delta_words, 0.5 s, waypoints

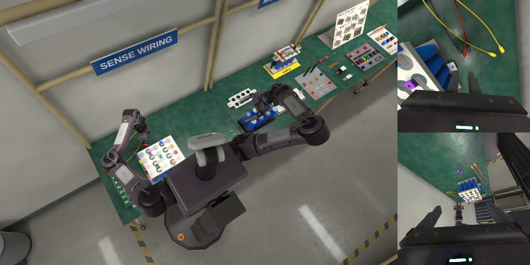R 327 1113 654, -66 74 -14, 21 0 -98, 110. L -244 1414 617, 8 100 1, -9 0 100, 21. Base. Camera 1560, 6 91 42, 100 -7 0

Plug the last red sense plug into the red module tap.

R away 1 L right 3 down 128 away 2 tipleft 1 B500500500
